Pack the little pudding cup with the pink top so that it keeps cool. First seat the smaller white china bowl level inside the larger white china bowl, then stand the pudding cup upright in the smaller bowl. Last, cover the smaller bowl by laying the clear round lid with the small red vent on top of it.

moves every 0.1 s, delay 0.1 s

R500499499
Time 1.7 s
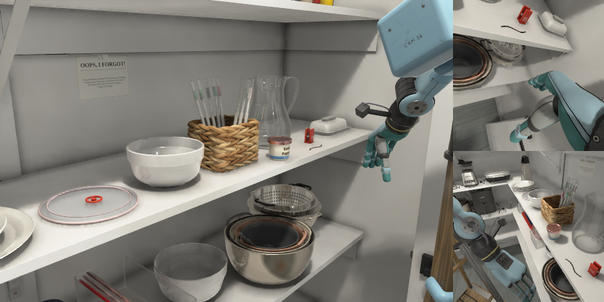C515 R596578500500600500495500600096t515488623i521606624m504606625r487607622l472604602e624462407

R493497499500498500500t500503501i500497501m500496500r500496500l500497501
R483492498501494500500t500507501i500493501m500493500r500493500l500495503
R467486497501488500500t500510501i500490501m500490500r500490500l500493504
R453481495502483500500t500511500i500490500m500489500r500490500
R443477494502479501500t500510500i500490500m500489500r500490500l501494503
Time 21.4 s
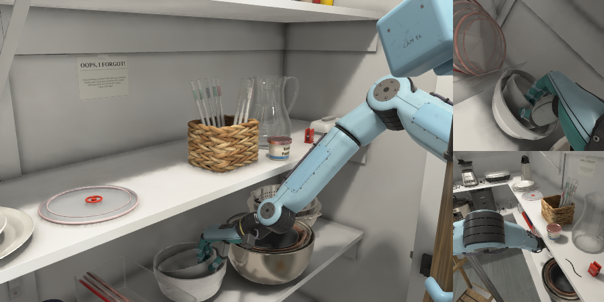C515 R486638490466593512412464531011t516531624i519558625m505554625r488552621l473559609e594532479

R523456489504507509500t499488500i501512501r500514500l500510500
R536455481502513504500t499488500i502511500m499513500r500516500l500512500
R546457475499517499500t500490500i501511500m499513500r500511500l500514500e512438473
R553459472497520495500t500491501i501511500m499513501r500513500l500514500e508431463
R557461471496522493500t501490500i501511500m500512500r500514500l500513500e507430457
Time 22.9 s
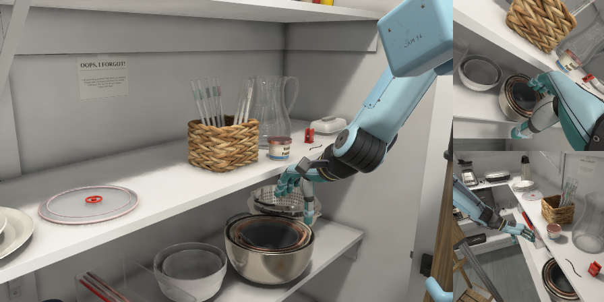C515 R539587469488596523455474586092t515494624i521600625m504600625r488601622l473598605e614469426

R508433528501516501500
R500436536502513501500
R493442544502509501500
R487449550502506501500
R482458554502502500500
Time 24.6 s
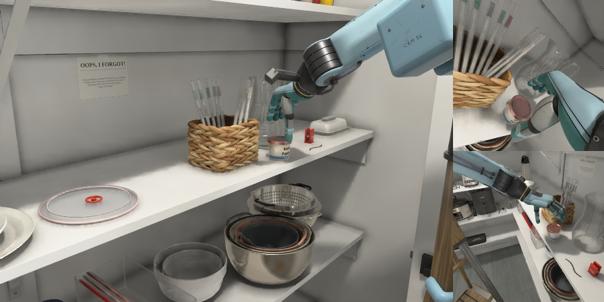C515 R533550503491595528472470591091t515494624i521600625m504600625r488601622l473598605e619465417

R500522506t500510500i500491500m500490500r500490500l500491503
R499530508500499499500t500511500i500490500m500489500r500489500l500491502
R499532508501499500500t500511500i500490500m500489500r500489500l500490501
R499529507t500511500i500489500m500489500r500490500l499490500
R500522505t500511500i500489500m500489500r500490500l499496500
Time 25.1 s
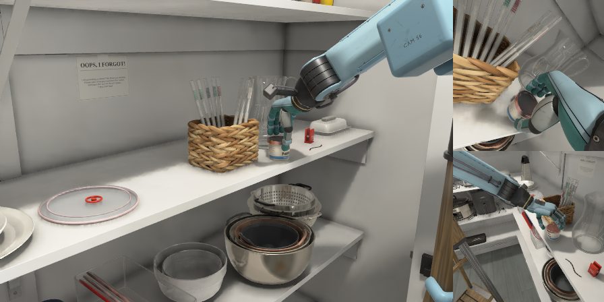C515 R533559505491595529471470591061t515510624i521585626m504587625r488585622l473583609e617467423

Rt500499500i500500499m500498500r500497500l500501500
R501513500t500502500i500497500m500497500l500502500
Rt500505500
Rr500499500
Rr500499500
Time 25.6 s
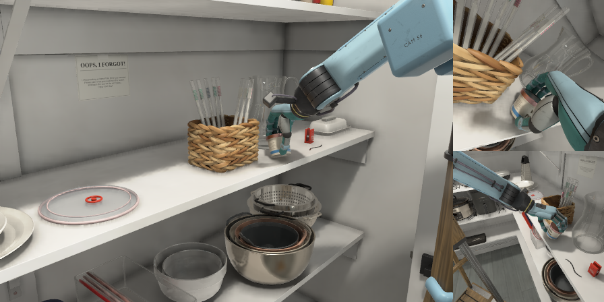C515 R532562507491595531471468590062t516512625i521588625m504590626r488585621l473581609e616469426

hold
Rr500499500
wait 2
R502505499
R502498498
R502492497
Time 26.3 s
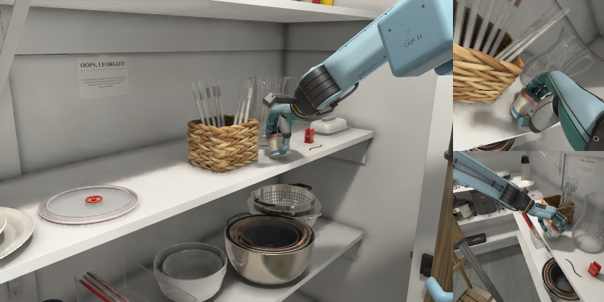C515 R532562506491595531470468590061t515513625i521588625m504590626r488586621l473581609e616469426

R502486496
R502486496r500499500
R501489498t500505499i500496499m500496499l500499500
Rt500506499i500495499m500495499r500499500l500497500
Rt500507499i500494500m500495500r500499500l500496500
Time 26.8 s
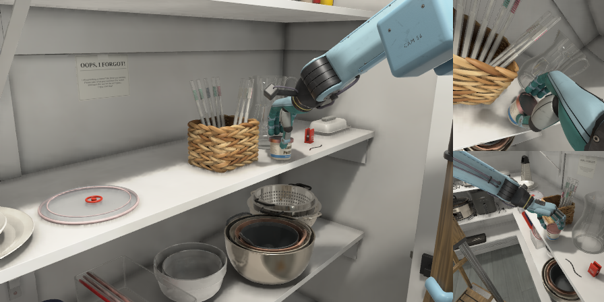C515 R533558506491595529471470591048t516518624i521580625m504583625r488584621l473581609e617467423

Rt500507499i500494500m500495500r500499500
Rt500508499i500494500m500495500r500498500l500498500
Rt500508498i500494499m500495499
Rt499494501i500501500m500497500r500493500
Rr500492500
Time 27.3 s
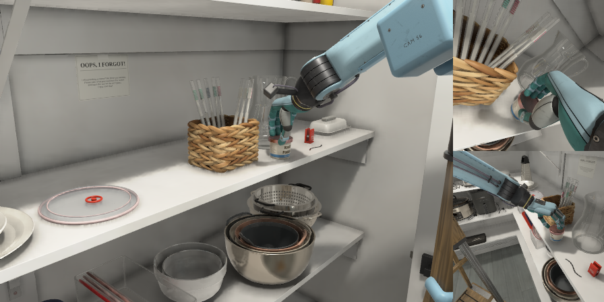C515 R533558506491595529471470591029t516529622i521571624m504575624r488582621l473577609e617467423

Rm500500501r500494500
R500498499t500493501i500505501m500504501r500501500l500504500
R501496499t500492500i500507500m500507500r500507500l500507500
R501494500t500489500i500510500m500510500r500510500l500508500
R501492500t500489500i500511500m500511500r500511500l500509500
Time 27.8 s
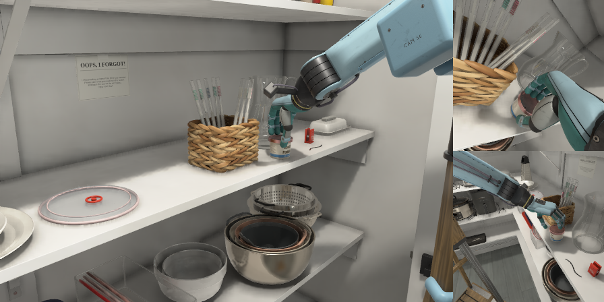C515 R533557506491595529471470591050t515515624i521579625m504579625r488580621l473582609e617467423

R501490500t500488500i500511500m500511500r500511500l500508499
R501489500t500489500i500511500m500511500r500511500l500507498
R501489500t500490500i500509500m500509500r500509500l500508497
R500491500t500494500
R500492500
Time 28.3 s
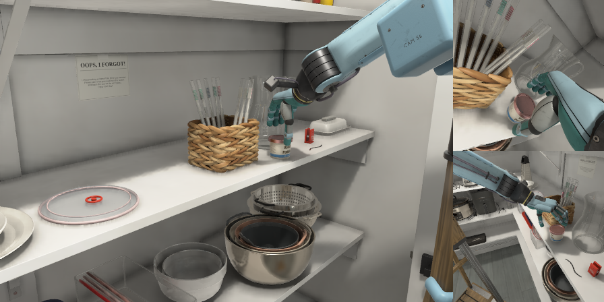C515 R533554506491595529471470591084t515497625i521597625m504596626r488597622l473594607e618466421

R500493499
R501494499
R501494499
hold
R500496500
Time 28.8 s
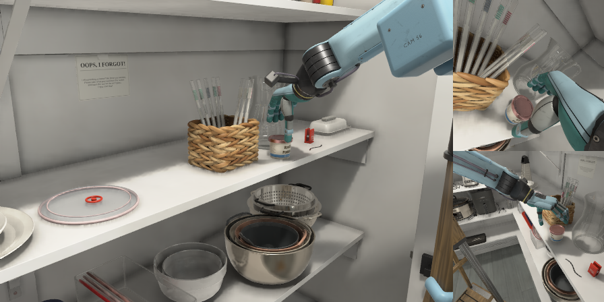C515 R533552506491595529471470591086t515496624i521598625m504597626r488598622l473597606e618466420

hold
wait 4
R501500499
hold
hold
hold
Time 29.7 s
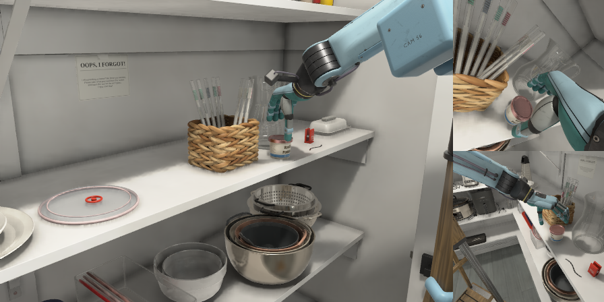C515 R533551506491595529471470591086t515496624i521598625m504597626r488598622l473597606e618466419

R501508502i500499500m500499500r500499500l500499501
R501517505500500501500t500504500i500496500m500496500r500496500l500496502
R501527508t500507500i500492500m500493500r500492500l500493503
R501532509t500510500i500490500m500490500r500490500l500491502
R501531508t500511500i500490500m500489500r500489500l500490501
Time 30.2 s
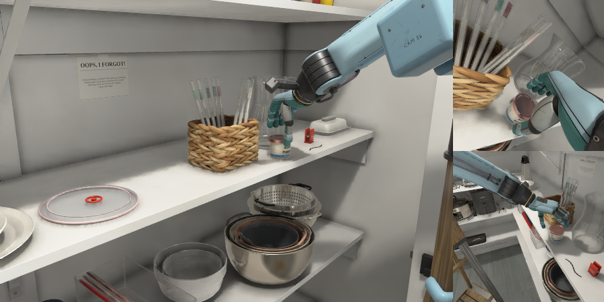C515 R534557508490595529471470591075t515501625i521591625m504592626r488592622l473592608e618467422

R501527507500501500500t500511500i500490500m500489500r500489500l500490500
R501519504t500510500i501500500m500488500r500489500
Rt500510500i500499500r499500500l500494500
Rt500501500i500497500m500499500r500499500l500503500
R502512499t500506499i500494500m500497499r500499500
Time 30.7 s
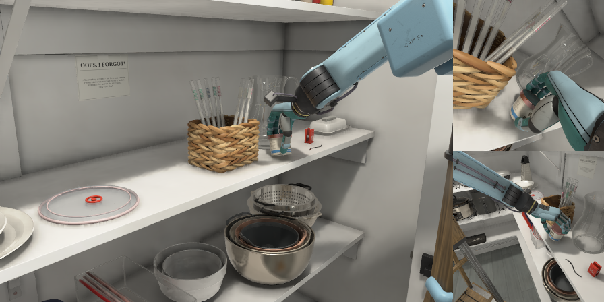C515 R533562511490595531472468590062t515512625i521589625m504589626r487584622l473579609e616469428

Rr500499500
Rr500499500
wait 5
R502508499
R502502499
R502496498
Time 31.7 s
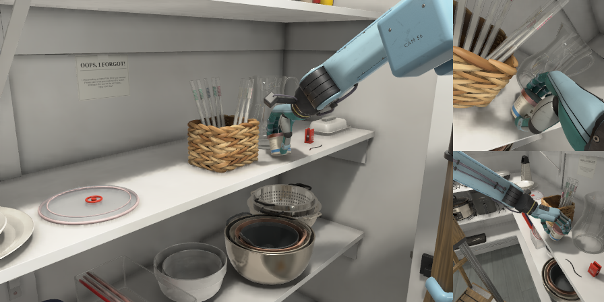C515 R533563511490595531472468590064t516512624i521591625m504592625r487588621l473583609e616470428

R502490497
R502486496
R502487497t500507500
Rt500507500i500496500m500496500r500499500l500498500
Rt500506500i500495500m500496500l500497500
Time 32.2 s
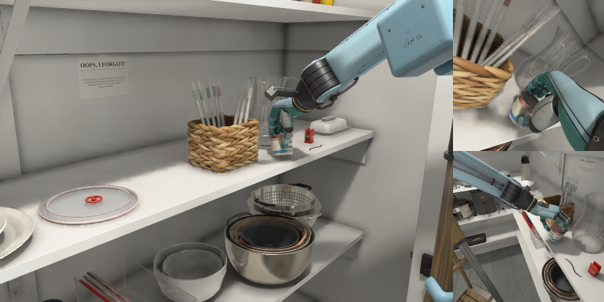C515 R534559510491595529472470591052t516517624i521583625m504585625r487585621l473583609e617468425

Rt500506499i500494500m500495500r500499500l500496500
Rt500507499i500494500m500495500r500499500l499496500
Rt500507499i500495500m500495500r500498500l499496500
Rt499502500r500499500l500496500
Ri500499500m500499500l500498500
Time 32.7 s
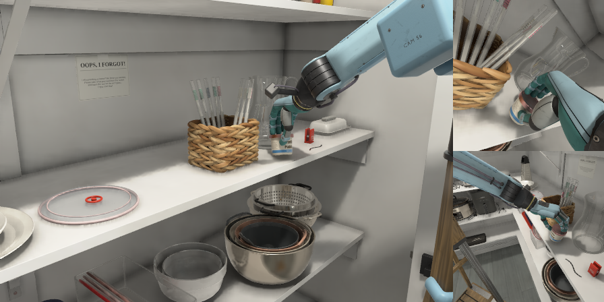C515 R534559510491595529472470591037t516525623i521576625m504578625r487583621l472577609e617468425

Rt500499500i500501500m500502500r500501500l500501500
Rt501499500i500502500m500503500l500503500
Rt501498500i500502500m500503500r500502500l500504500
Rt500498500i500502500m500502500r500502500l500503500
Rt500498500i500502500m500502500r500502500l500502500
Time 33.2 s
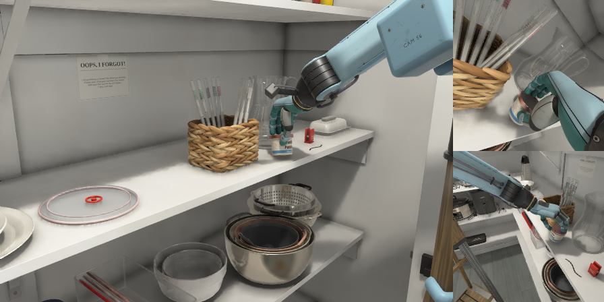C515 R534559510491595529472470591041t516523623i521578625m504580625r487585621l473579609e617468425

Rt500496500i500504500m500504500r500504500l500504500
Rt499489501i500508500m500508500r500507500l500507500
Rt499485501i500510500m500510500r500510500l500510499
Rt499483500i500511500m500511500r500511500l500510498
Rt500485500i500511500m500511500r500511500l500509497
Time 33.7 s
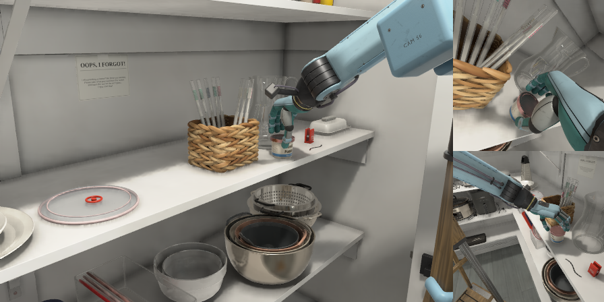C515 R534559510491595529472470591065t515509625i521588625m504590625r487595622l472589608e617468425

Rt500487500i500510500m500511500r500510500l500509497
Rt500490500i500508500m500509500l500507497
Rt500495500m500504500
hold
Rm500498500r500499500
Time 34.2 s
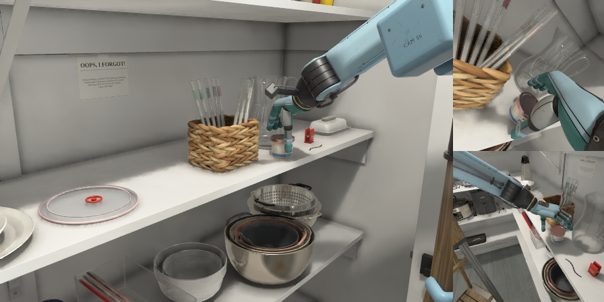C515 R534559510491595529472470591095t515492624i521601625m504603625r487606622l472601604e617468425

Rr500498500
Rr500498500
Rr500498500
Rr500498500
Rr500498500
hold
R500498499
R500498500
hold
R500498500
hold
R500497500
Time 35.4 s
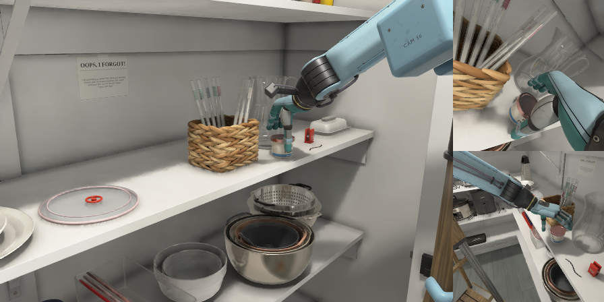C515 R534558510491595529472470591094t515493624i521601625m504602625r487602622l472601604e617468425

hold
hold
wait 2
R503502504t500501500i500497500m500497500r500498500l500501499
R506506508i500499500m500499500r500496500l500499501
R507511509t500505501i500497500m500498500l500497502
